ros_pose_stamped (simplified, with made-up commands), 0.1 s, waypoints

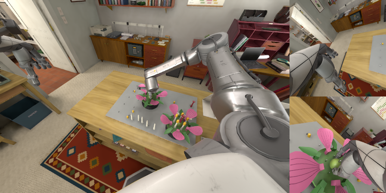R 614 -318 106, -1 -1 -100, 80 -60 0, 17, tips 15 27 134, 24 71 135, 7 49 67, -11 47 60. L 585 193 484, 0 0 -100, -100 0 0, 104, tips 9 10 133, 25 -112 135, 6 -113 135, -11 -113 131. Base. Head -25 47. Camera 125 -32 696, 62 -29 -73, -42 -91 0
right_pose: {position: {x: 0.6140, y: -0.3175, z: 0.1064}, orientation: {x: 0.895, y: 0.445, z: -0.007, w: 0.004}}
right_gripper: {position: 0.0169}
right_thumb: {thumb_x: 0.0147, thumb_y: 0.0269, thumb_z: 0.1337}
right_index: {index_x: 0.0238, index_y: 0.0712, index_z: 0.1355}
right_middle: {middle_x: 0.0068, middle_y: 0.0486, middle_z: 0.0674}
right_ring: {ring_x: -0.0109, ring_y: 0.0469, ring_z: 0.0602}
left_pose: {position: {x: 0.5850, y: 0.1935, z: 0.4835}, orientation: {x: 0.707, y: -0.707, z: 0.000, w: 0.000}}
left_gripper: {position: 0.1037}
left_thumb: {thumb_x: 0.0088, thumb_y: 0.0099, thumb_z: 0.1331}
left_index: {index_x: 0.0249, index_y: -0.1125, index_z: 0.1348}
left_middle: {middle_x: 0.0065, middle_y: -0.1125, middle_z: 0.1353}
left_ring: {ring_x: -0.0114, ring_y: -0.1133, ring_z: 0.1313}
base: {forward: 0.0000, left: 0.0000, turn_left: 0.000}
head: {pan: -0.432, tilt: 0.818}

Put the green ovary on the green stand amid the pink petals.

right_pose: {position: {x: 0.6135, y: -0.3178, z: 0.0969}, orientation: {x: 0.894, y: 0.447, z: -0.009, w: 0.001}}
right_gripper: {position: 0.0000}
right_thumb: {thumb_x: 0.0176, thumb_y: 0.0574, thumb_z: 0.1239}
right_index: {index_x: 0.0213, index_y: 0.0416, index_z: 0.1234}
right_middle: {middle_x: 0.0068, middle_y: 0.0487, middle_z: 0.0674}
right_ring: {ring_x: -0.0116, ring_y: 0.0463, ring_z: 0.0600}
left_pose: {position: {x: 0.5872, y: 0.1921, z: 0.4829}, orientation: {x: 0.707, y: -0.707, z: -0.001, w: 0.000}}
base: {forward: 0.0002, left: 0.0004, turn_left: 0.000}
head: {pan: -0.445, tilt: 0.819}
